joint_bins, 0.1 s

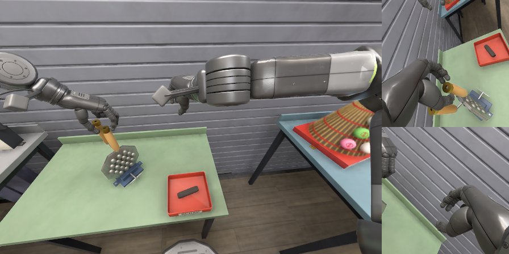R joints 121 34 -93 124 -123 67 -98, 451 -1 404, 36 19 -91, 85 33 41, 30, tips 15 24 125, 24 69 125, 6 69 125, -10 40 66, -22 39 59. L joints -43 120 52 100 134 -59 -41, 453 250 327, 1 0 -100, -39 92 0, 31, tips 15 -24 124, 24 -70 125, 7 -70 126, -10 -40 66, -21 -39 59. Torso joints 292. Base. Camera 97 -7 626, 74 -8 -66, -10 -100 1

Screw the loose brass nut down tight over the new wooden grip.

128 128 128 128 128 128 128 80 128 128 128 128 128 128 128 128 128 128 128 128 128 128 128 128 127 128 128 128 128 128 57 128 127 128 128 129 128 128 129 128 128 128 128 128 128 128 128 128 128 128
